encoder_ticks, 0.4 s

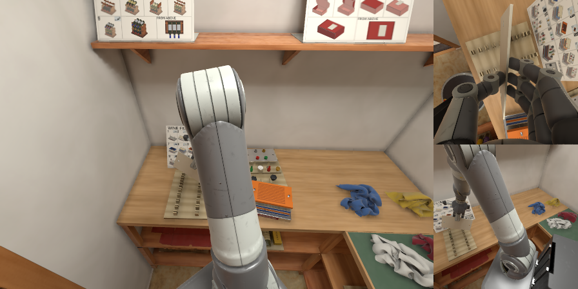R joints 8 23 -20 116 33 41 -14, 579 -167 1183, 34 14 -93, 52 -85 6, 0, tips 0 -12 175, 30 10 177, 0 10 177, -30 10 178. Torso joints 975. Base. Head -35 41. Camera 9 108 1852, 62 -43 -66, -57 -82 0
2140,2306,1815,3373,2428,2514,1890,0,0,-12,175,30,10,177,0,10,177,-30,10,178,975,0,0,2048,1654,2517

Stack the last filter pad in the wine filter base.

2376,2278,1850,3517,2795,2600,1568,0,0,7,167,30,1,174,0,1,174,-30,0,174,975,0,0,2048,1655,2517
